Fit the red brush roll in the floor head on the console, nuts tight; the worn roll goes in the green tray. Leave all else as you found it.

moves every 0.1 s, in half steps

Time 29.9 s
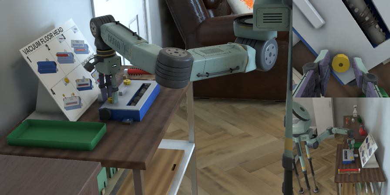C522 R458651640500600500552500415036e511605568

R500500500500614500500e496514501
R500500500500610500500
R500500500500614500500e498510501
R498500501500604500500
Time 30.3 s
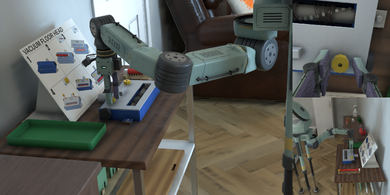C522 R458651640500600500480500402036e510608568

R498500501498564501500
R500500500498522501500
hold
R500500500500500500464
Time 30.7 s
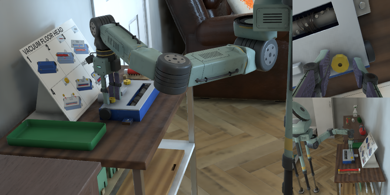C522 R458651640500600499444499417036e510609568

hold
hold
hold
hold
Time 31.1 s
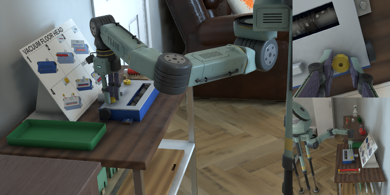C522 R458651640500600500444500417026e510609568

hold
hold
hold
hold
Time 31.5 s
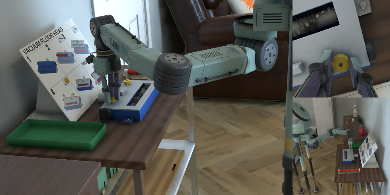C522 R458651640500600500444500417025e510609568

hold
R499500498500454500500e505484496
R499498498500406500500e511450496
R499498498500386500500e513448495
